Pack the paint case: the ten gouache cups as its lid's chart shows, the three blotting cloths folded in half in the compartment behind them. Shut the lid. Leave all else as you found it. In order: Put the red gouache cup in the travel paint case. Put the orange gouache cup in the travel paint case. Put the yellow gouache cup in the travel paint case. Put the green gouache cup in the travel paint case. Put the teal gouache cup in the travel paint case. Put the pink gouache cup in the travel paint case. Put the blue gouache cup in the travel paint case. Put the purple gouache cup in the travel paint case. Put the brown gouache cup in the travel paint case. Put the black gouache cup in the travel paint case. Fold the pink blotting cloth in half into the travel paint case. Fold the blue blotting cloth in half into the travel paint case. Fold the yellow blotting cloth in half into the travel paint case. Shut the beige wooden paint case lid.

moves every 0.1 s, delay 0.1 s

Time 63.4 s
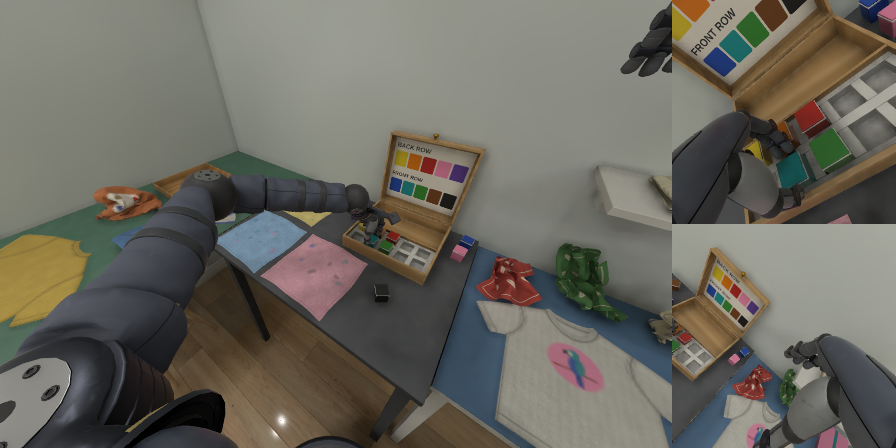C540 R576506313500600500543500590096t515488623i521606624m504606625r487607622l472604602e604497231 L528626385500600500441500419038t515480624i524427626m507427626r490460562l479460556e439558340 E525540

L500497500r500500502
L500493500r500500502
L500487500
L500481500
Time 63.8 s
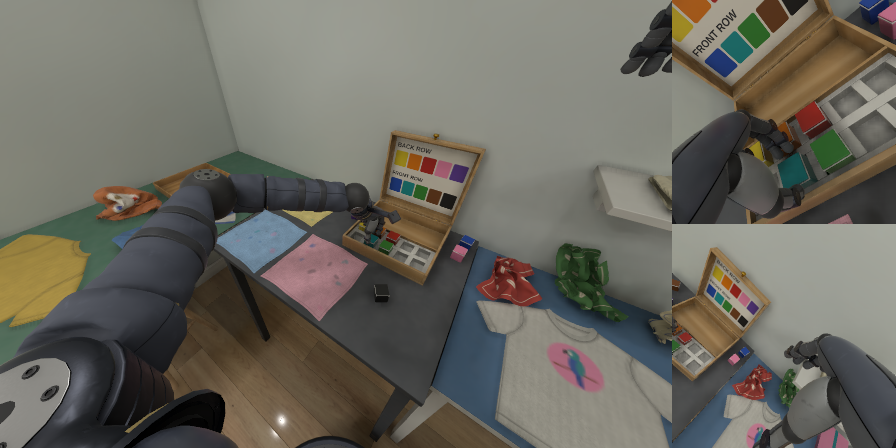C540 R576506313500600500543500590096t515488623i521606624m504606625r487607622l472604602e604497231 L528625385500600500441500419038t515480624i524427626m507427626r490460565l479462559e439558339 E525540

L499475500t499500500
L498473499500499500500i500499500
L494470497e491484498
L487470495500498500500t500502500i500498500m500498500e487481497
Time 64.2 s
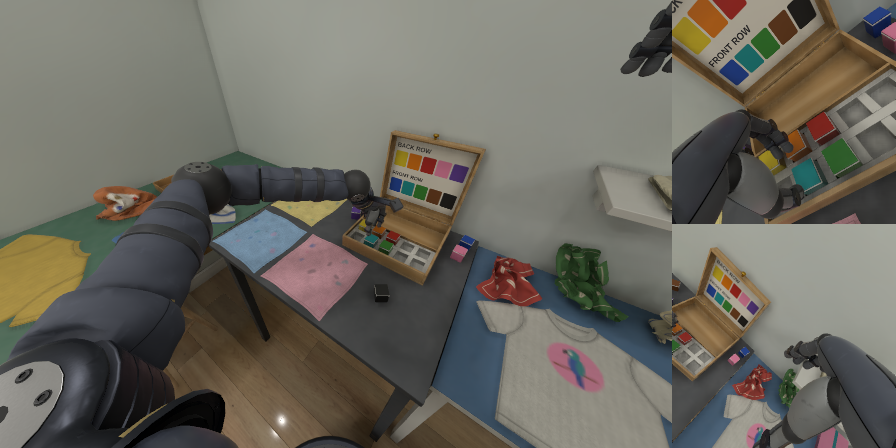C540 R576506313500600500543500590096t515488623i521606624m504606625r487607622l472604602e604497231 L527614385500600500442500419039t515480624i524426626m507427626r490460565l479461559e436552339 E525540

L477472492500496500500e476485494
L469475487500495500500t500503500i500497500m500497500e470489492
L465476486500495500500
L464477486499495500500t500503500i500497500m500497500
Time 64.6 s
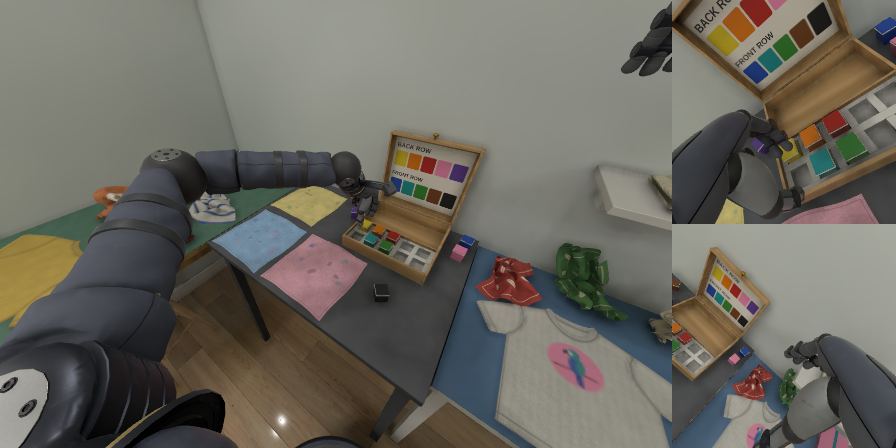C540 R576506313500600500543500590096t515488623i521606624m504606625r487607622l472604602e604497231 L518603381500600501446501416043t515482624i524424626m507424626r490460565l479461559e427547337 E525540

L464479486499495500500
L464479486500495501500t500503500i500498500m500497500
L468480487500495501500i500498500
L473483489499496500500m500498499
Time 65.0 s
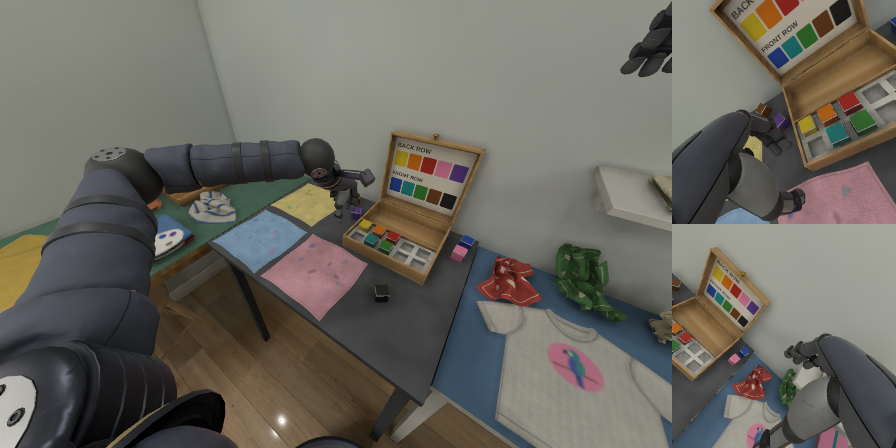C540 R576506313500600500543500590096t515488623i521606624m504606625r487607622l472604602e604497231 L503594375500600501453501412048t515485624i524421626m507421626r490460565l479461559e413544331 E525540

L481488492499498500500
L488493495499498501500
L495496498500499501500
L499499500
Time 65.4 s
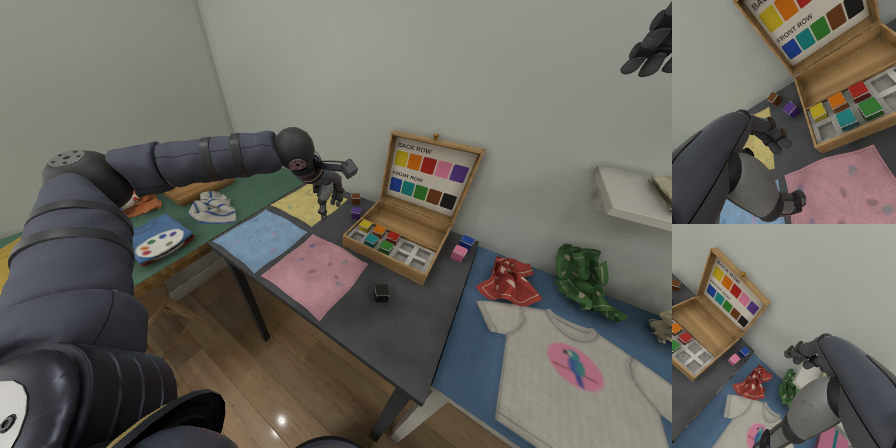C540 R576506313500600500543500590096t515488623i521606624m504606625r487607622l472604602e604497231 L493588371500600500457500410051t514486624i524420626m507419625r490460565l479461559e405543327 E525540

hold
hold
hold
B500500505
B500500513
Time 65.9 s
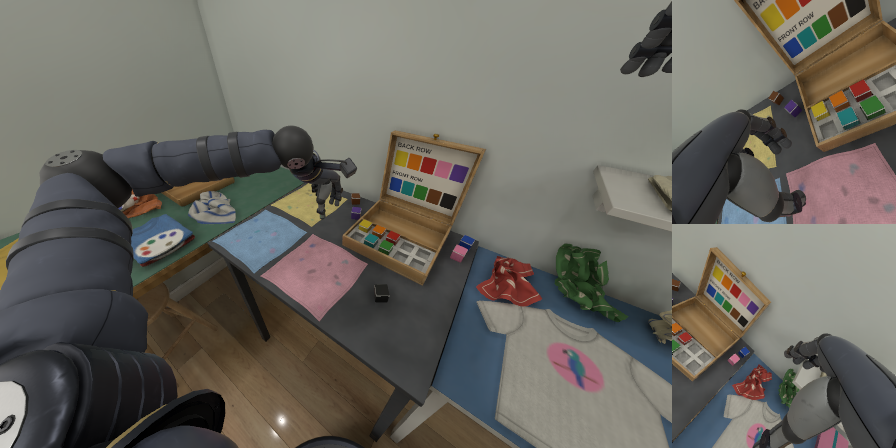C540 R576506313500600500543500590096t515488623i521606624m504606625r487607622l472604602e604497232 L493588372500600500457500410051t515486624i524420626m507419625r490460565l479461559e405543326 E525540

B500500522
L498500500 B500500531
B500500540
R498500501 B500500548
